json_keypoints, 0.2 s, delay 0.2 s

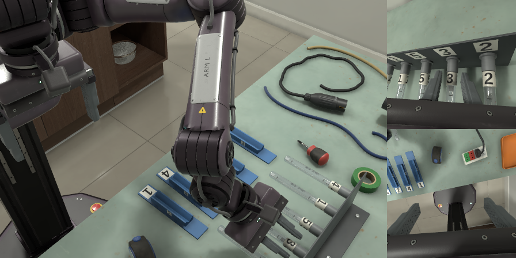R 375 10 338, 0 0 -100, 0 -100 0, 110. L 644 274 72, 57 43 -70, 11 -88 -46, 32. Camera 810 -112 748, -53 47 -71, 66 75 0
{"right": {"points": [374.8, 10.4, 458.1, 374.7, 75.2, 338.0, 374.7, -54.8, 338.2]}, "left": {"points": [576.4, 221.7, 156.3, 647.1, 250.9, 60.3, 641.3, 296.7, 83.9]}}

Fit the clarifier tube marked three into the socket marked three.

{"right": {"points": [376.0, 10.3, 457.6, 375.9, 75.2, 337.5, 375.9, -54.8, 337.7]}, "left": {"points": [565.8, 206.3, 182.0, 636.5, 235.5, 86.0, 630.6, 281.3, 109.6]}}
